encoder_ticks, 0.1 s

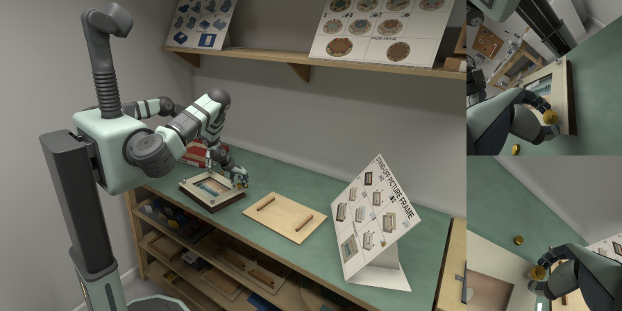R joints 114 -5 32 102 49 17 37, 517 -105 929, 0 0 -100, 91 -41 0, 30, tips 13 18 104, 20 61 106, 6 61 105, -8 36 48. L joints 94 4 17 45 -27 -77 -114, 528 111 928, 0 1 -100, 77 64 1, 30, tips 13 -19 104, 20 -61 106, 5 -62 105, -8 -35 48. Torso joints 826. Base. Camera -276 -909 1617, 62 65 -43, 72 -69 -1
3349,1986,2408,3211,2604,2240,2467,30,13,18,104,20,61,106,6,61,105,-8,36,48,3122,2097,2237,2558,1739,1169,753,30,13,-19,104,20,-61,106,5,-62,105,-8,-35,48,826,0,0,2048

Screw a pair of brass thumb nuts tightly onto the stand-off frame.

3387,2070,2326,3280,2342,2345,2105,37,13,15,104,20,64,106,6,65,105,-8,34,53,3209,2166,2236,2763,1777,1410,894,38,13,-16,104,19,-66,105,5,-64,105,-8,-34,52,826,0,0,2048
